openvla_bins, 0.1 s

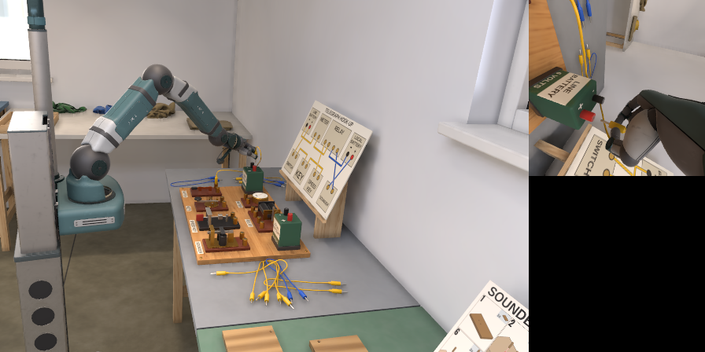R -24 -81 1957, 82 49 29, -9 -38 92, 0, tips 18 36 105, 18 57 108, 6 45 62. Base. Camera 755, 7 -94 -33

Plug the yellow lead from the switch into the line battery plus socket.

127 130 128 127 128 127 0 128 128 128 128 128 128 128 128 128 128 128 128
